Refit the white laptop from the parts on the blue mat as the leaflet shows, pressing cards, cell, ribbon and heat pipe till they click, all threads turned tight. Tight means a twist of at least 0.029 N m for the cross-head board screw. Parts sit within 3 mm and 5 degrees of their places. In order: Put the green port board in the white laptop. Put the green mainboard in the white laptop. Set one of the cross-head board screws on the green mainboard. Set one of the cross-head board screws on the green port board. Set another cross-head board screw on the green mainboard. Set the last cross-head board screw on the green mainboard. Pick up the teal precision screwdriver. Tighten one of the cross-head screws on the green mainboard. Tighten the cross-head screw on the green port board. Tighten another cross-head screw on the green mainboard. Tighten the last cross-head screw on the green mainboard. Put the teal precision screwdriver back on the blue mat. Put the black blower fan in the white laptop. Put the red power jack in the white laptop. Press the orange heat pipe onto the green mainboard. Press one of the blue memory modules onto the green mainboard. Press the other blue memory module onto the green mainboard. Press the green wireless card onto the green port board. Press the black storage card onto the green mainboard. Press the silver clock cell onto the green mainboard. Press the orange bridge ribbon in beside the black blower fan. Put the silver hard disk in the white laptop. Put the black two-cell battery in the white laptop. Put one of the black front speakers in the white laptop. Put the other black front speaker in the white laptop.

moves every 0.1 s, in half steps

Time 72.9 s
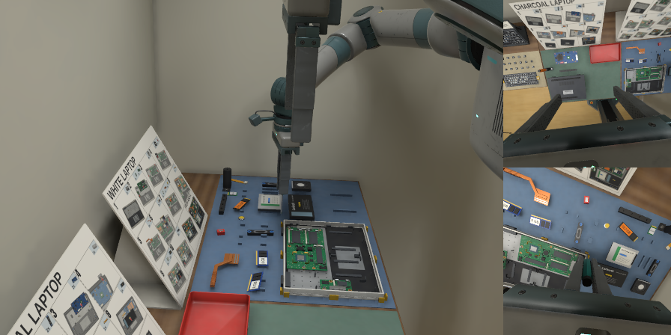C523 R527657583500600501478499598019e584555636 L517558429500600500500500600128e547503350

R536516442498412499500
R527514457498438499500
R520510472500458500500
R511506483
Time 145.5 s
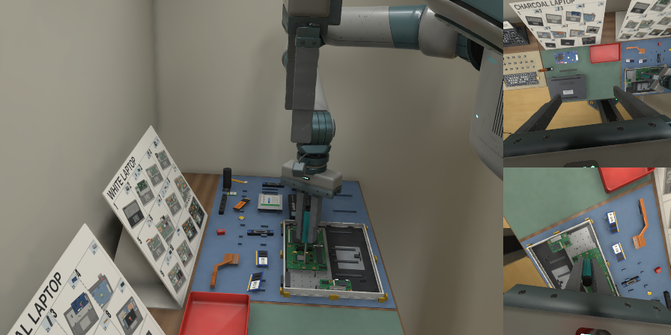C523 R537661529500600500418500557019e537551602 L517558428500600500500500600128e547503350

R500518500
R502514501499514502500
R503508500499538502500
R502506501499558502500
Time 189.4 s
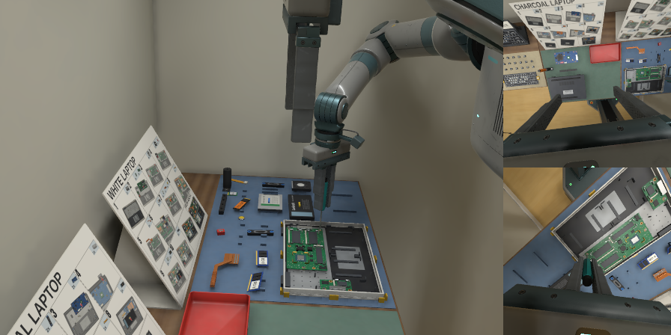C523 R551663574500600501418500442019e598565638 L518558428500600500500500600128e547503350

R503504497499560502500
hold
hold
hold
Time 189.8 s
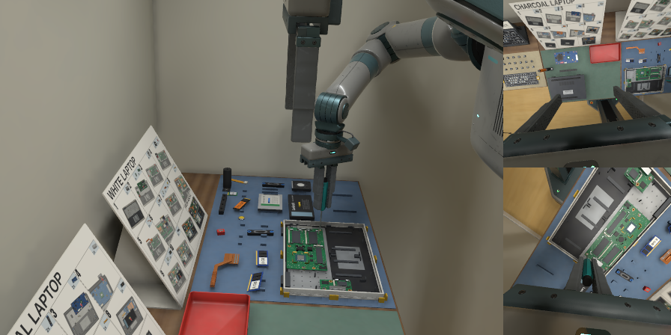C523 R552663574500600501410500457019e599566638 L518558429500600500500500600128e547503350

hold
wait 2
R501498498498526499500
R501492498498538499500
R501490498498498499500e497490503
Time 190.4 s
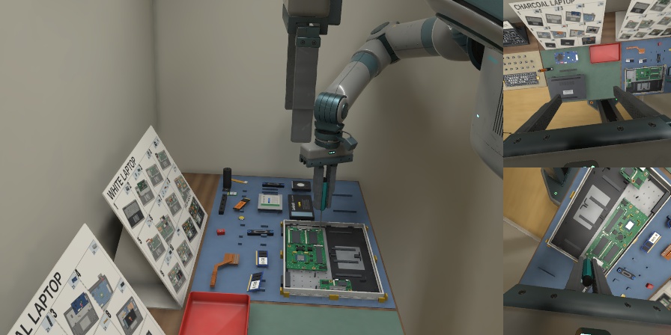C523 R551663574500600500406500465019e599566638 L517558429500600500500500600128e547503350

R503490497500436500500
R503494497500384503500
R504496498500360500500
R503498500500352500500
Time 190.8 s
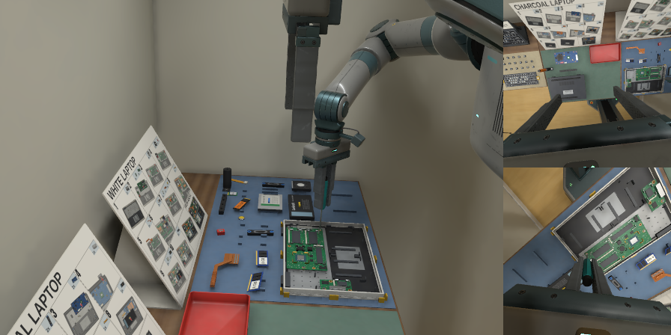C523 R551662574500600500432500427019e598564638 L517558429500600500500500600128e547503350

R502498501500348500500
R500498500500348500500
R501498498500348500500e487494497
R501498498502348501500
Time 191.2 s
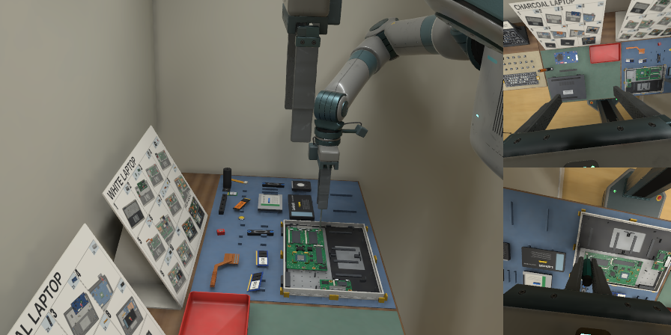C523 R552662574500600500509500400019e598563639 L517558429500600500500500600128e547503350

R501498498502348501500
R501498498500348500500
R503498500500348500500
R501498498500346500500
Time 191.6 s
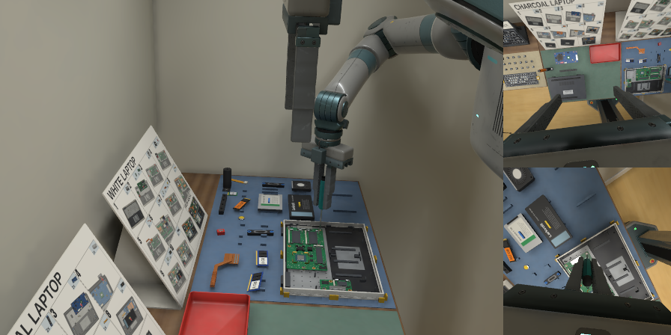C523 R551662574500600500580500440019e597562638 L517558429500600500500500600128e547503350

R503498500500346500500
R503498500500346500500e488490498
R501498498500348500500
R501498498500348500500
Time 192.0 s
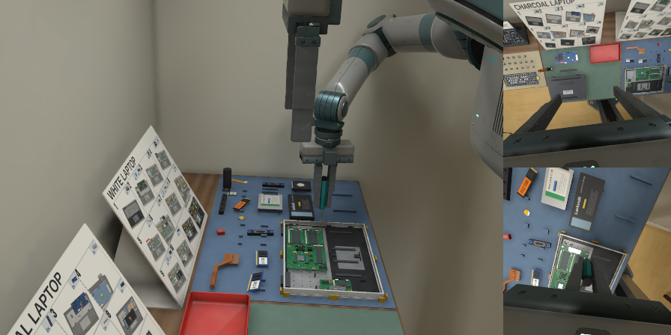C523 R551662574500600500598500521019e596561639 L517558429500600500500500600128e547503350

R501498498500348500500
R501498498500348500500
R501498498499348502500
R503498497499346502500
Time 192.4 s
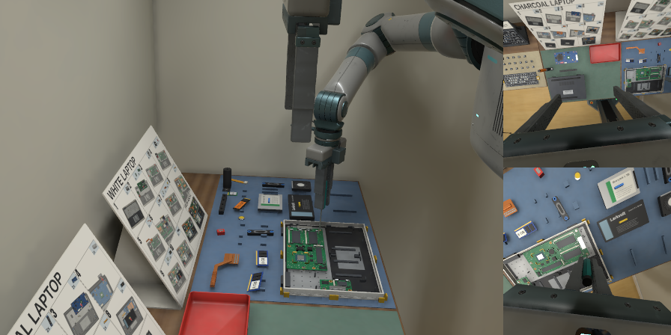C523 R551662574500600500550500587019e595560638 L517558429500600500500500600128e547503350

R504498498500346500500
R501498498500350500500e490492500
R501504498500368500500
R501510498500396500500
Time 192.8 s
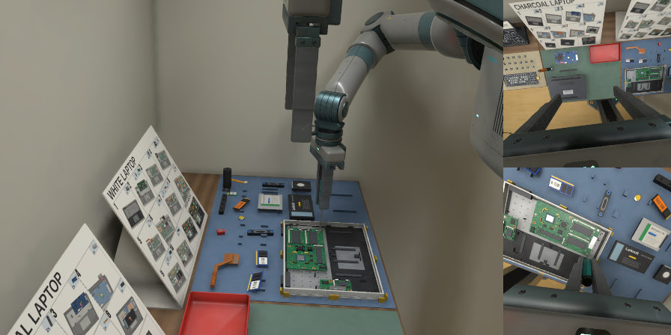C523 R551662574500600500470500595019e594559638 L517558429500600500500500600128e547503350

R504510498500450500500
R503506497500504500500
R501506498500544500500
R501506498500566500500
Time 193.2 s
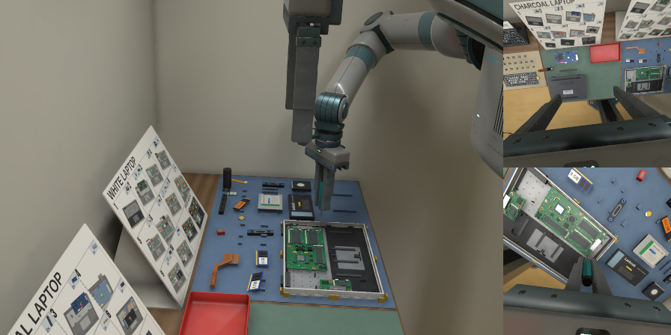C523 R551663574500600501454500589019e594559638 L518558428500600500500500600128e547503350

R501504498499594502500
R501504498499620502500
R501504498499642502500e501506498
R501504498499652502500
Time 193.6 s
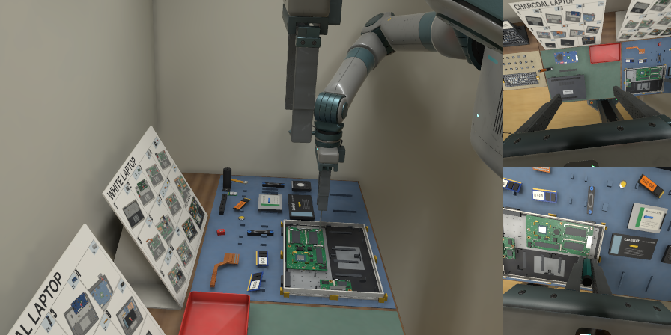C523 R551663574500600500514500599019e595560638 L518558429500600500500500600128e547503350

R501504498500654500500
R503504497500656500500
R503504497500656500500
R503504497499656502500
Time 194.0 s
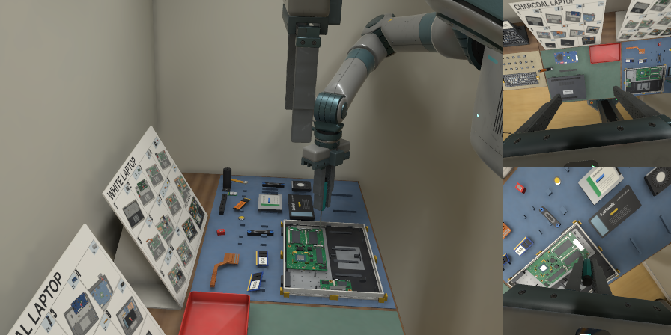C523 R551663574500600500583499555019e595561638 L517558429500600500500500600128e547503350

R503504497499656502500
R501504498499658502500e501506498
R501504498500658500500
R501504498500658500500
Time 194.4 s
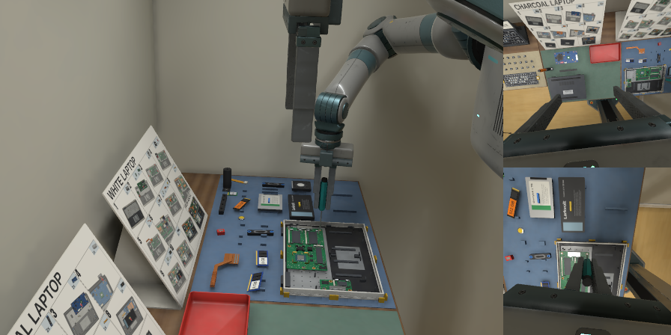C523 R551663574500600500596500473019e596562638 L518558429500600500500500600128e547503350

R501504498500656500500
R503504497499656502500
R503504497499656502500
R503504497499656502500
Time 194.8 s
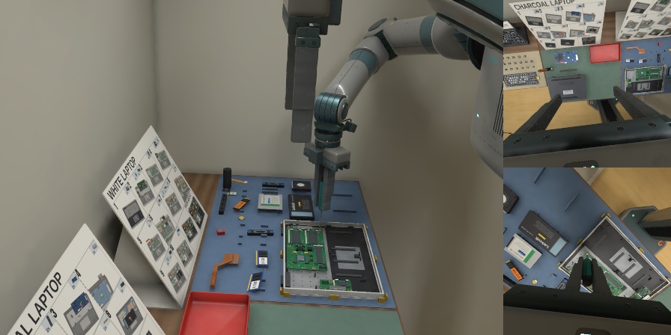C523 R551663574500600501543501410019e597564638 L518558429500600500500500600128e547503350

R501504498499658502500
R501504498499658502500e501508498
R501504498500658500500
R501504498500656500500
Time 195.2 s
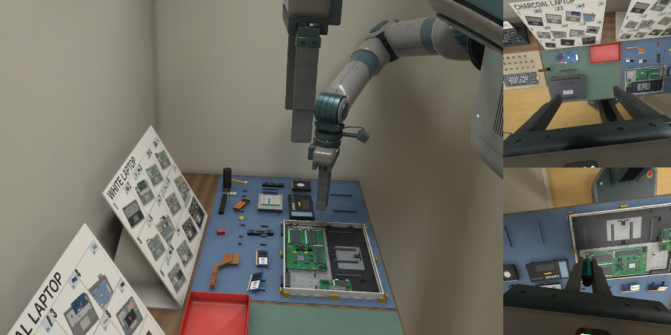C523 R551663574500600501460501408019e598565638 L518558428500600500500500600128e547503350

R501504498499654502500
R501498498499636502500
R503492497499606502500
R501490498499530502500
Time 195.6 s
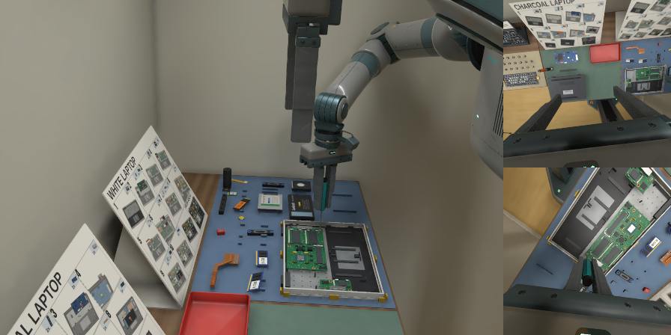C523 R551663574500600500408500461019e599566638 L517558429500600500500500600128e547503350

R501490498500452500500
R503494500500390500500e493490499
R504496498500362500500
R503498500500352500500
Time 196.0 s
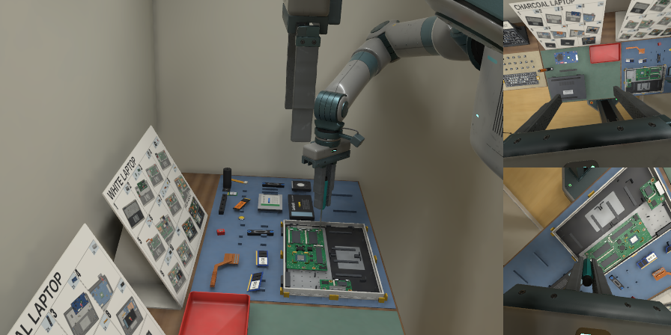C523 R551662574500600500430500429019e599565638 L517558429500600500500500600128e547503350

R501498498500348500500
R501498498500348500500
R501498498500348500500
R501498498500348500500
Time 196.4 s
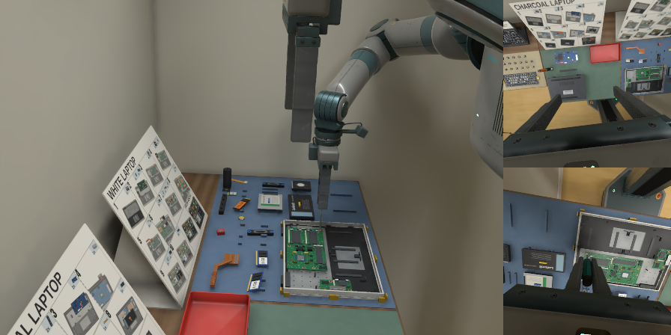C523 R551662574500600500506500400019e598564638 L517558429500600500500500600128e547503350

R503498500502348501500e488492498
R503498500502346501500
R501498498502346501500
R501498498500346500500
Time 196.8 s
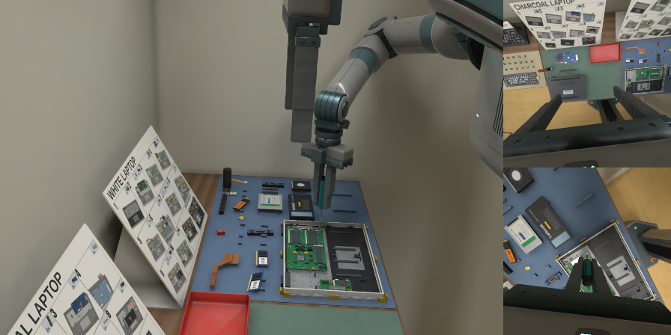C523 R551662574500600500572500431019e597562639 L517558429500600500500500600128e547503350

R501498498500348500500
R501498498500348500500
R503498500500348500500
R501498498500348500500
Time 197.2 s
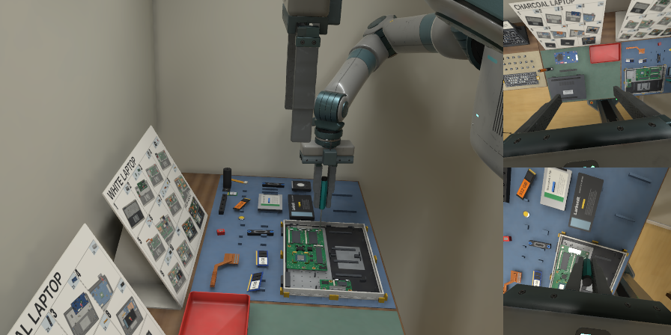C523 R551662574500600500598500519019e596562639 L517558429500600500500500600128e547503350

R501498498500348500500e488492498
R501498498500348500500
R501496498500346500500
R504496498500346500500
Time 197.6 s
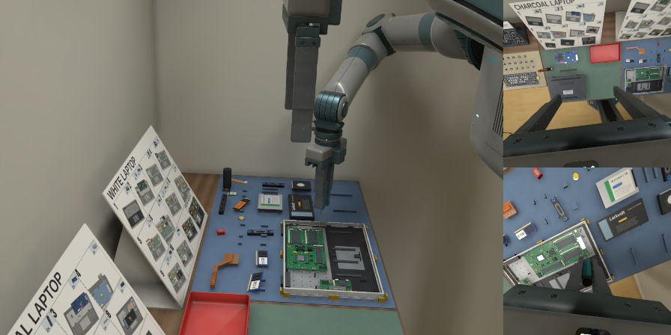C523 R551662574500600500551500586019e595560638 L517558429500600500500500600128e547503350

R503498497500346500500
R504498498500350500500
R501498498500386500500
R501498498500432500500
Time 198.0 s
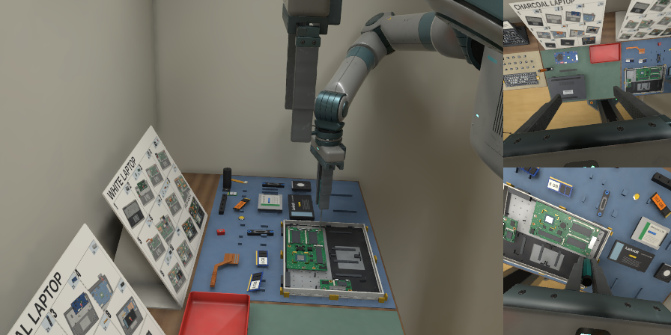C523 R551662574500600500473500596019e595560638 L517558429500600500500500600128e547503350

hold
hold
hold
hold
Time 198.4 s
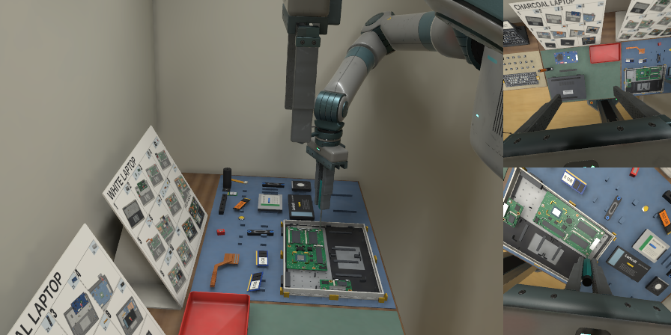C523 R551662574500600500461500592019e595560638 L517558429500600500500500600128e547503350

R503504500500474500500
R503510500500458500500e490500497
R501510498500478500500e487498497
R501506498500516500500e491500498
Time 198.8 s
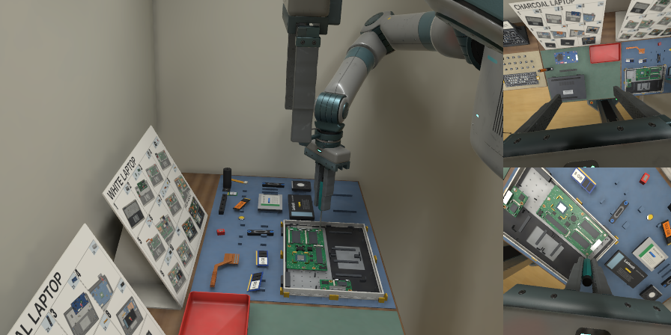C523 R551663574500600500449500586019e594559638 L518558429500600500500500600128e547503350

R501504498500548500500
R501504498499568502500
R501504498499596502500
R501504498499624502500
